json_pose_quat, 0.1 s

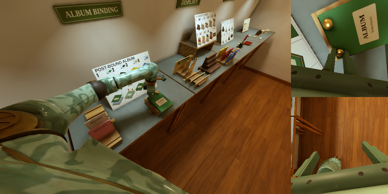R 305 -433 421, 42 -10 -90, -21 -98 1, 110. L 531 199 87, 0 -1 -100, -88 -48 0, 19. Base. Head 26 49. Camera 112 34 591, 59 28 -75, 43 -90 0
{"right": {"position": [0.305, -0.433, 0.421], "rotation": [0.027, 0.970, -0.100, 0.221], "gripper": 0.110}, "left": {"position": [0.531, 0.199, 0.087], "rotation": [0.003, 0.861, -0.509, 0.004], "gripper": 0.019}, "base": [0.000, 0.000, 0.000], "head": [0.446, 0.851]}

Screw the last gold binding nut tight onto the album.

{"left": {"position": [0.532, 0.199, 0.088], "rotation": [0.002, 0.859, -0.512, 0.003], "gripper": 0.000}, "head": [0.444, 0.850]}
